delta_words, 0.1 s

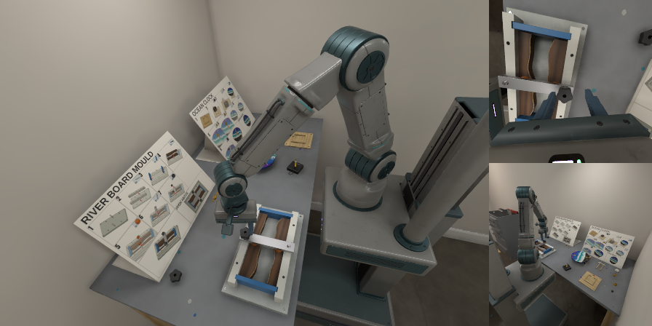R -68 593 362, 0 100 -1, -100 0 5, 56. Base. Camera 704, -6 66 75, 100 9 0

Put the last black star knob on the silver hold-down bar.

R left 45 near 19 ccw 9 B500500500
